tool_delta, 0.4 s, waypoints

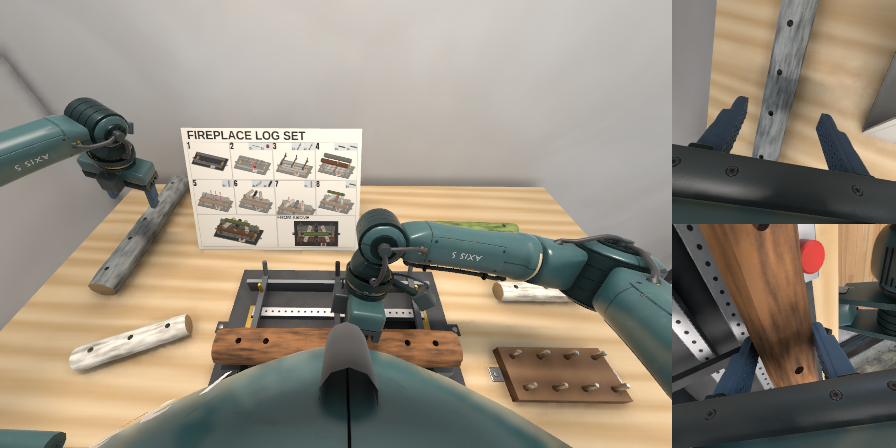R 23 444 147, -18 92 -36, -1 -37 -93, 54. L -467 374 447, -35 92 18, 93 35 -1, 72. Base. Head 2 46. Camera 527, 0 72 70, 100 0 0

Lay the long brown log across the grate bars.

R501498505500499500490 L500500500500500500499 B500500500
